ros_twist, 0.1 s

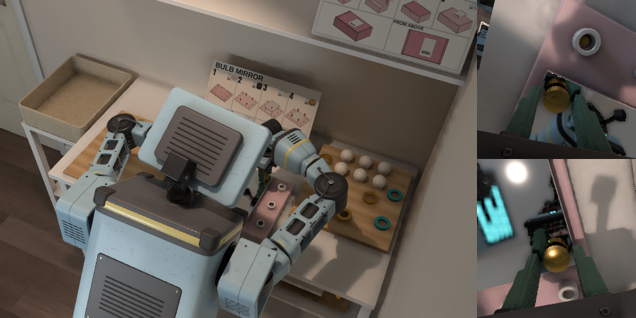R 565 -90 60, 0 -1 -100, 99 -11 0, 38. L 386 51 60, 1 0 -100, 98 18 1, 38. Base. Camera -596 -493 1470, 62 27 -74, 42 -91 2

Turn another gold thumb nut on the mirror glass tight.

right_twist: {linear: {x: 0.000, y: 0.000, z: 0.000}, angular: {x: 0.00, y: 0.00, z: 2.06}}
right_gripper: {position: 0.038}
left_twist: {linear: {x: -0.001, y: -0.001, z: 0.004}, angular: {x: 0.00, y: 0.00, z: 2.19}}
left_gripper: {position: 0.038}
cmd_vel: {linear: {x: 0.000, y: 0.000}, angular: {z: 0.00}}
